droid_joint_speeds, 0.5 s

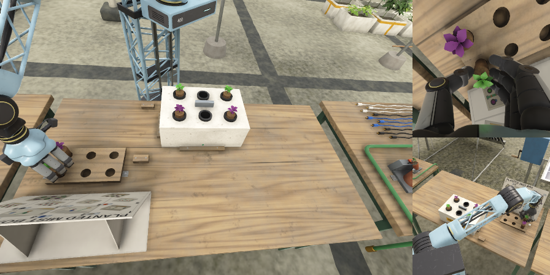R joints 81 68 17 61 -18 53 -78, 321 -825 71, 3 1 -100, 97 25 3, 31, tips 0 -27 175, 30 24 178, 0 27 178, -30 24 178. Torso joints 581. Camera 859 -771 716, -30 51 -81, 77 63 12

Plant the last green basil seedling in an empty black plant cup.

[-0.04, -0.34, 0.01, 0.37, 0.04, -0.03, 0.12, 0.89, 0.000, 0.000, 0.000, 0.000, -0.002, 0.001, 0.000, 0.000, 0.000, 0.000, -0.002, 0.001, 0.000]
